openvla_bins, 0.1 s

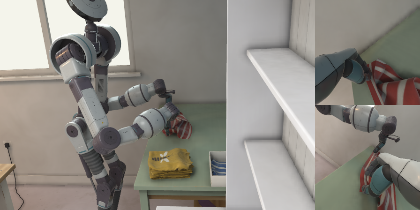R 63 161 2065, 7 84 53, -5 -53 85, 40, tips 21 29 153, 30 86 155, 6 91 155. L 82 33 2419, 7 93 37, -26 38 -89, 0, tips 20 -51 153, 31 -60 154, 5 -58 153. Base. Camera 1685, -7 -93 -35

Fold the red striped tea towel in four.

128 128 128 128 128 128 51 128 131 127 128 126 127 128 127 128 128 128 129 128 128 128 0 128 128 128 128 128 128 128 128 128 128 128 128
